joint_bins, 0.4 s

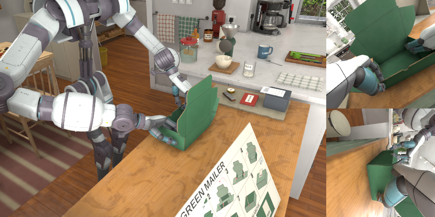R joints 51 67 -68 108 83 -9 -84, 667 -259 41, 81 3 -58, -1 100 5, 10, tips 22 48 151, 31 81 153, 5 76 155. L joints 46 23 -55 117 14 -93 55, 590 -28 69, 1 -1 -100, -100 9 -1, 48, tips 24 -51 153, 31 -68 149, 8 -170 142. Torso joints 552. Base. Camera 1045 -1024 725, -42 74 -52, 88 48 -2

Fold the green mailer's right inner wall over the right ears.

139 133 125 134 50 112 206 0 128 130 128 128 126 127 128 127 128 126 131 127 137 120 132 131 58 128 128 128 128 128 128 128 128 128 128 128 128 128
